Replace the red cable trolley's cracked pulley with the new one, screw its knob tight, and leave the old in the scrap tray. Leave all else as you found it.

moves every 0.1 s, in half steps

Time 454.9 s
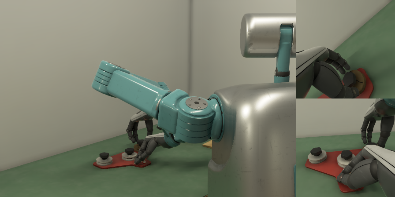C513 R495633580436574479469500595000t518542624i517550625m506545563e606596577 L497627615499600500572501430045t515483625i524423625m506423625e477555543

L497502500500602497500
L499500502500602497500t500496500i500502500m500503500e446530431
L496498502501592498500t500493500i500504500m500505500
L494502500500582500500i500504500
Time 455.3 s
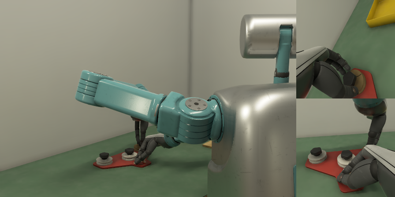C513 R495633580437574479469500595000t518542624i517550625m506545563e606597577 L497627615499600500508500400038t515479625i524426625m506426625e466559529

L497502503500572500500t500495500i500504500m500505500
L497502503501562498500t500495500i500504500m500505500
L497500503501546498500t500499500i500504500m500505500
L497500503501524498500t500501500i500504500m500505500
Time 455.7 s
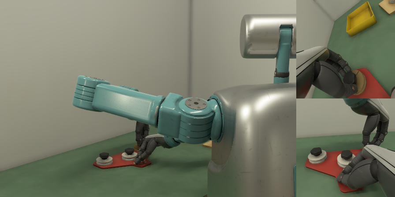C513 R495633580437574479469500595000t518542624i517550625m506545563e606597577 L497627615500600501469501405030t516476625i524431625m506432625e464562527

L497502503500508500500i500504500m500505500
Li500504500m501505500
Li500504500m500500499
Lt500492499i500502500m500503499
L498502499500498500500t501483496i499505498m500506497
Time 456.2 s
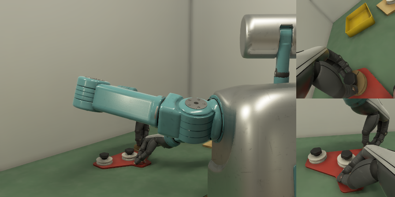C513 R495633580436574479469500595000t518542624i517550625m506545563e606597577 L497627616500600501467501406029t515478625i524434626m506434625e464563527

L498502499498478499500t501479495i499507498m500509497
L498502499497452500500i499508498
L501502498497432500500i499509497m499510496e506488508
L500502500500420500500t503479494i498511497m499512496e507508516
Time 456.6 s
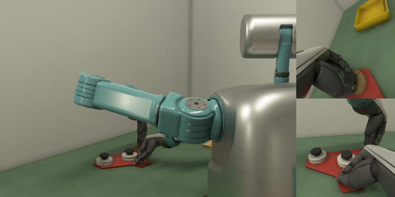C513 R495633580437574479469500595000t518542624i517550625m506545563e606597577 L497627615500600500497500400025t514474624i524433625m506434625e465561528

L499502502500412500500t504477493i498512497m499513495
L499502502500406500500t504474491i498513496m500514494
L500502500500400500500
L500502500500398500500
